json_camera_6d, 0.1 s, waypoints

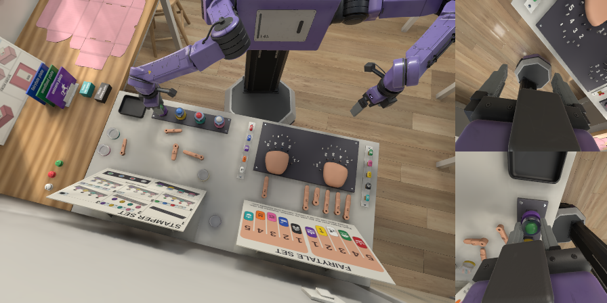R -283 -185 1031, 3 29 96, -6 -96 29, 38. L 501 -161 890, 3 29 96, -93 37 -9, 94. Base. Camera 984, -3 -29 -96
{"right": {"position": [-0.283, -0.185, 1.031], "rotation": [-0.998, 0.069, 0.009, -0.064, -0.956, 0.287], "gripper": 0.038}, "left": {"position": [0.501, -0.161, 0.890], "rotation": [0.376, 0.884, -0.278, -0.926, 0.366, -0.086], "gripper": 0.094}, "base": [0.000, 0.000, 0.000]}

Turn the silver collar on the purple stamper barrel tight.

{"right": {"position": [-0.282, -0.184, 1.031], "rotation": [-0.971, -0.220, 0.094, 0.238, -0.933, 0.271], "gripper": 0.028}, "left": {"position": [0.501, -0.161, 0.890], "rotation": [0.368, 0.889, -0.273, -0.930, 0.359, -0.083], "gripper": 0.094}, "base": [0.000, 0.000, 0.000]}
